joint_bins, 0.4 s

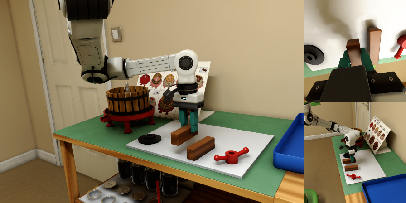R joints -56 59 102 118 -57 -95 -61, 652 -70 87, 0 0 -100, -5 -100 0, 29. Torso joints 461. Base. Camera -77 -497 391, 76 61 -24, 61 -79 -7

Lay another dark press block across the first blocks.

129 129 125 130 126 126 127 0 128 128 128 128
